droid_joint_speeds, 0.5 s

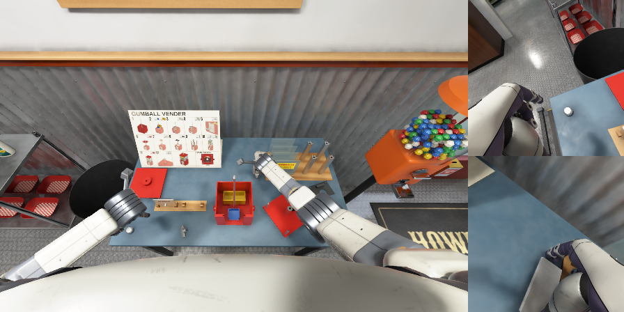R joints 31 2 -37 36 -9 -33 49, 622 -121 24, 0 0 -100, 100 -10 0, 96, tips 15 -12 123, 23 106 124, 6 106 125, -10 40 66, -21 39 60. L joints -12 50 -27 127 9 -109 143, 305 357 214, 16 -6 -99, 17 -98 9, 72, tips 15 12 123, 15 -106 124, 6 -44 75, -10 -40 66, -21 -39 59. Torso joints 946. Base. Head 0 56. Camera 121 0 865, 56 0 -83, 0 -100 0

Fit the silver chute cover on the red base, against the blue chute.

[0.00, 0.00, 0.00, -0.01, 0.00, 0.00, 0.00, 0.07, 0.000, 0.014, 0.003, 0.002, -0.018, 0.003, 0.000, -0.012, 0.000, 0.000, 0.000, 0.000, 0.000, 0.000, 0.000, 0.00, 0.00, 0.00, 0.00, 0.00, 0.00, 0.00, 0.25, 0.000, 0.000, 0.000, 0.000, 0.000, 0.000, 0.000, 0.000, 0.000, 0.000, 0.000, 0.000, 0.000, 0.000, 0.000, 0.000, 0.000, 0.000, 0.000, 0.00, 0.00]
